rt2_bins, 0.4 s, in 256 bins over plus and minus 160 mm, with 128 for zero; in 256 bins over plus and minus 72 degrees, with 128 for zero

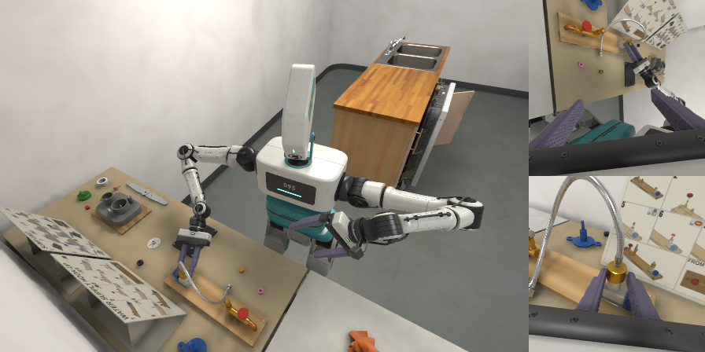R 520 -273 75, 87 25 -42, 27 -96 0, 39. L 331 143 315, 8 -78 -63, 8 -62 78, 128. Base. Camera 825 302 1033, -65 -39 -65, -48 88 -5

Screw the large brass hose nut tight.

0 179 144 125 128 128 128 178 128 128 128 128 128 128 0 128 128 128
